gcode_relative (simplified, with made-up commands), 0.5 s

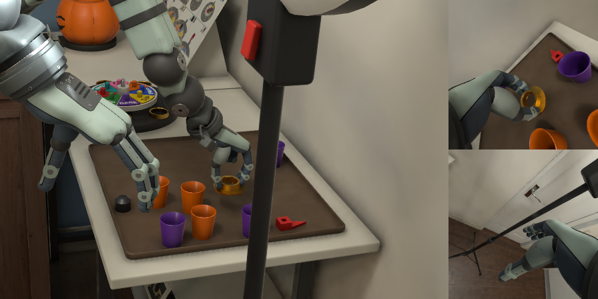R 425 -368 356, 0 0 -100, 100 0 0, 81, tips 13 -10 103, 18 89 104, 3 90 105, -11 90 102. L 523 210 65, 1 0 -100, -80 -59 0, 31, tips 13 -14 104, 20 -58 106, 5 -58 105, -8 -34 51. Base. Camera 583 -974 707, -6 90 -44, 99 9 6

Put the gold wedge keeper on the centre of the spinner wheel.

T1 G91 G1 X0.0 Y0.3 Z0.1
T2 G91 G1 X-56.4 Y95.4 Z15.7 A0.0 B0.4 C2.1 S16.6
T2 M100 (ring) 0.0 0.0 -1.0
